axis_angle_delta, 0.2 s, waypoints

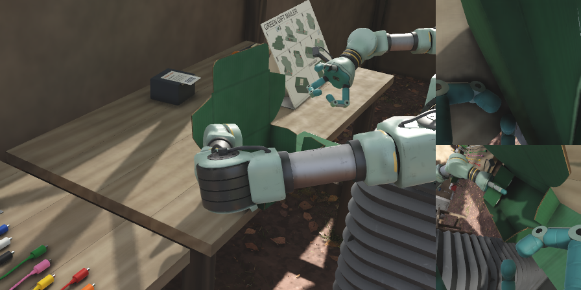R 436 -202 948, 15 86 -49, 2 -50 -87, 84, tips 0 -111 126, 17 10 108, -17 10 108. L 477 107 778, 2 -49 -87, 3 -87 49, 85, tips 0 114 125, 16 -9 108, -16 -10 108. Base. Camera -67 1107 1539, 46 -75 -48, -84 -55 5

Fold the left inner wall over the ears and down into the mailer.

right position: -1.1 -0.7 -1.1; rotation: -0.96 0.27 -0.08 11.7; gripper: 8.3; thumb: 0.0 0.0 0.0; index: 0.0 -0.1 0.0; middle: 0.0 0.0 0.0
left position: -0.1 0.1 -0.5; rotation: -0.82 0.53 0.20 0.3; gripper: 8.3; thumb: 0.0 -0.4 0.3; index: 0.0 0.0 0.1; middle: 0.0 0.0 0.0
base: 0.0 0.0 0.0
